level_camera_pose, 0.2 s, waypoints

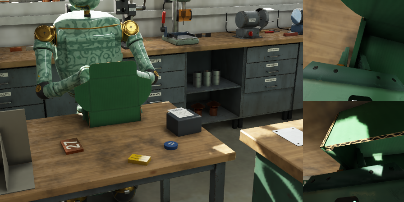R -315 618 1604, 1 90 -44, 96 12 26, 18. L -81 621 1680, 29 90 -33, -92 16 -36, 26. Base. Camera 644, 0 32 95, 100 2 0
R421654651501590456596512526018 L480655670529590467408516464026 B500500500

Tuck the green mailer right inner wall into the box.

R421658651496589454596516523028 L480658670531588464409517462026
